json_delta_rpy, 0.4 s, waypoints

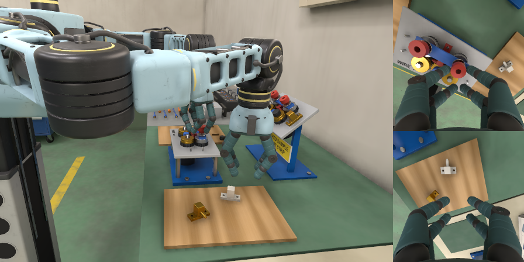R 496 -290 136, 1 1 -100, 94 -35 0, 31, tips 19 -23 131, 19 24 131, -19 23 131, -19 -23 131. L 429 -50 140, 0 1 -100, 48 -88 0, 27, tips 19 21 131, 19 -22 131, -19 -9 127, -19 10 127. Base. Camera 308 -759 392, 16 93 -34, 99 -16 3

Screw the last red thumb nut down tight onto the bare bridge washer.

{"right": {"position": {"x": -0.1, "y": 0.0, "z": 0.0}, "thumb": {"thumb_x": -0.1, "thumb_y": -0.8, "thumb_z": 0.1}, "index": {"index_x": 0.0, "index_y": 0.4, "index_z": 0.7}, "middle": {"middle_x": 0.0, "middle_y": 0.1, "middle_z": -0.1}, "ring": {"ring_x": 0.0, "ring_y": -0.1, "ring_z": 0.0}}, "left": {"position": {"x": 4.1, "y": -4.7, "z": 0.9}, "rotation": {"roll": -0.4, "pitch": 0.2, "yaw": 18.0}, "grip": 0.30, "thumb": {"thumb_x": 0.0, "thumb_y": 3.5, "thumb_z": 0.0}, "index": {"index_x": 0.0, "index_y": -3.0, "index_z": 0.0}, "middle": {"middle_x": 0.0, "middle_y": -15.8, "middle_z": 3.9}, "ring": {"ring_x": 0.0, "ring_y": 13.8, "ring_z": 3.3}}, "base": {"forward": -0.2, "left": -0.1, "turn_left": 0.0}}
